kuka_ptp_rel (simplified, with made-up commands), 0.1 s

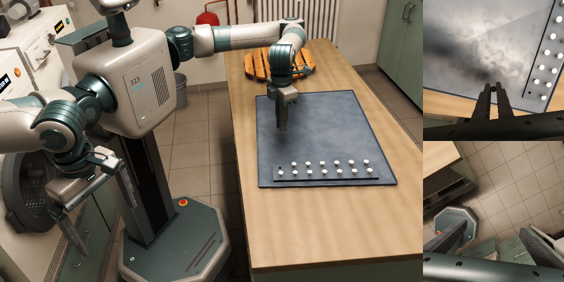R joints -4 113 17 123 -64 88 -143, 403 -451 243, 0 0 -100, 0 -100 0, 128. L joints 83 48 -77 125 -90 99 129, 494 216 93, 1 -1 -100, 79 -62 1, 14. Torso joints 665. Base. Camera 901 -672 791, -51 62 -60, 82 56 -12

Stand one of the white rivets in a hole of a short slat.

L: PTP_REL {A1 -0.43, A2 3.68, A3 0.48, A4 1.36, A5 0.27, A6 -0.29, A7 -2.30}
L: GRIP(0.0)
